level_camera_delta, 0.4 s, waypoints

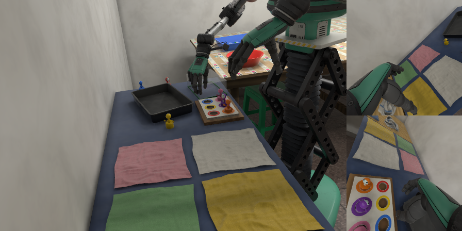R 74 490 1233, -1 100 1, -48 1 -87, 53, tips 14 13 124, 24 81 125, 7 81 125, -10 40 66, -21 39 59. L 186 259 734, -1 100 0, 100 1 -6, 96, tips 15 12 123, 21 -106 124, 4 -106 125, -13 -107 122, -28 -104 102. Base. Camera 608, -5 44 90, 99 11 0

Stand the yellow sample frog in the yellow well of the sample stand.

R372507407500469500499t500500500i500500500m500500500r500500500l499500500 L500500500 B500500500
